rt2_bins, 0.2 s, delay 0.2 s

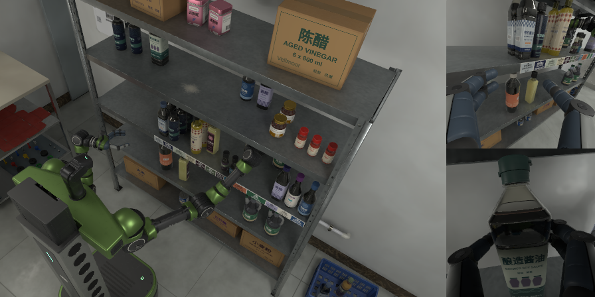R 920 -417 1145, 99 -10 0, -10 -99 0, 63, tips 0 -40 144, 12 41 147, -12 41 146. L 507 235 977, 84 -53 -8, -53 -85 -1, 74, tips 0 46 146, 12 -45 147, -12 -45 147. Base. Camera -370 -883 2442, 59 32 -74, 56 -83 8

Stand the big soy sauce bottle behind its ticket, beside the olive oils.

0 128 128 128 128 128 128 157 128 128 128 128 128 128 128 128 128 128 128 128 128 128 128 104 128 128 128 128 128 128 128 128 128 128 128 128
